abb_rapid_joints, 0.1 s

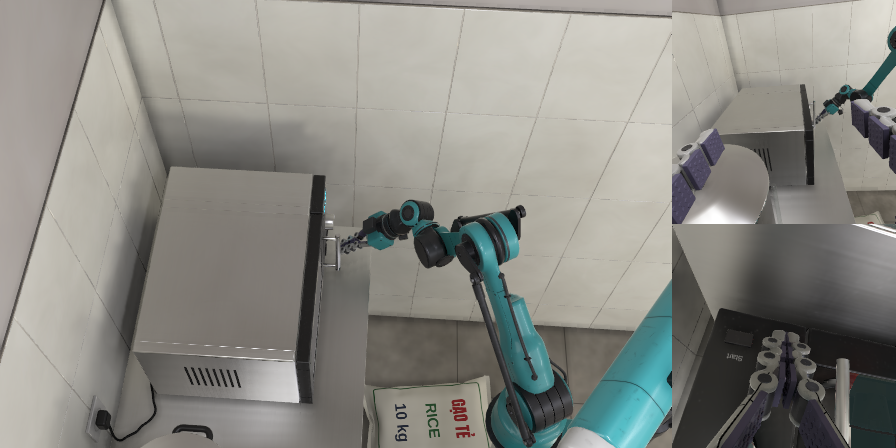R joints 61 51 150 42 71 -70, 470 -644 67, 70 2 -71, -3 100 0, 0. L joints 21 25 103 86 108 96, 577 125 537, 6 -100 -7, -99 -7 12, 116. Torso joints 263. Camera 411 405 1968, 4 -51 -86, -100 -7 0
T_ROB_R: MoveAbsJ [61.3,50.7,150.2,41.6,71.4,-70.4], vmax, fine, tool0;
T_ROB_R: g_MoveTo 0.0;
T_ROB_L: MoveAbsJ [21.0,24.7,103.1,85.8,107.7,95.6], vmax, fine, tool0;
T_ROB_L: g_MoveTo 116.0;
Set_torso [263.2];

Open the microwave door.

T_ROB_R: MoveAbsJ [62.8,43.1,148.1,40.9,74.1,-72.8], vmax, fine, tool0;
T_ROB_R: g_MoveTo 40.0;
T_ROB_L: MoveAbsJ [21.1,24.8,103.1,85.8,107.7,95.6], vmax, fine, tool0;
